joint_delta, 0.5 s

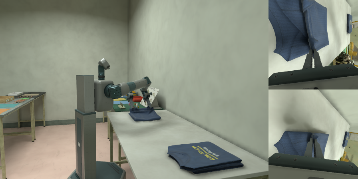R joints 102 -8 -122 61 -75 108 79, 644 -65 90, -13 -66 -74, -27 -70 67, 8. L joints 71 40 -73 122 103 -66 54, 442 16 90, -24 -62 -74, -28 -69 67, 7. Torso joints 611. Base. Camera -736 -1637 520, 58 80 -11, 81 -59 1

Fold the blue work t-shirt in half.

R426409462335468522432498 L440548499461528525378499 B500500500
